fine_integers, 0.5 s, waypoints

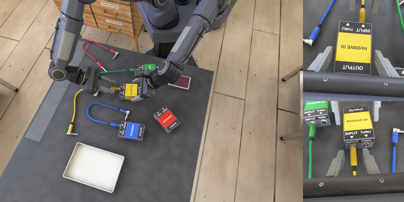R 343 -509 42, 30 74 -61, 93 -37 0, 34. L 394 -418 37, -23 -59 -77, -93 37 0, 80. Camera 726 -466 766, -33 13 -93, 35 94 1
34276,-50874,4223,-20272,-13690,-10027,3420,39370,-41772,3696,14183,-20898,5105,7983

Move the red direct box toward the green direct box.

39064,-47381,7494,-22200,-11587,-10760,3420,39176,-35824,8554,12936,-20989,4961,7983
